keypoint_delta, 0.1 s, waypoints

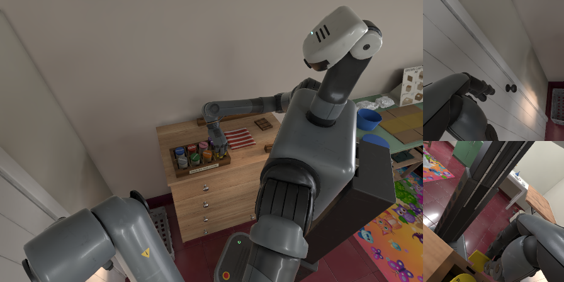R 66 807 705, 2 100 -6, 40 -7 -91, 0, tips 17 37 123, 24 53 125, 6 53 124, -14 43 57. L -245 464 139, 0 100 0, 89 0 -45, 96, tips 17 13 122, 29 -106 123, 6 -107 125, -18 -107 121. Base. Camera 920, 2 72 70, 100 -2 0

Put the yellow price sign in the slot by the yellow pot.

R500505500500500501500500501t502514495i499492497m500494497r500500500 L500500500 B500500500
